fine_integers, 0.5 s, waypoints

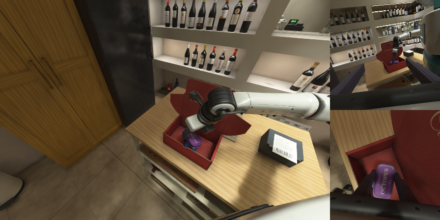R 425 -211 75, 30 5 -95, 18 -98 0, 57. L 276 300 306, 38 -92 -7, -93 -38 -5, 128. Base. Head -14 42. Camera 151 -20 504, 72 -18 -67, -24 -97 0
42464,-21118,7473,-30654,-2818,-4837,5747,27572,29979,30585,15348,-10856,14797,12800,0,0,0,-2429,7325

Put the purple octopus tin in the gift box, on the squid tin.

42626,-21039,4110,-30639,-2811,-4858,7247,27638,29930,30538,15347,-10841,14795,12800,-2,2,2,-2425,7326
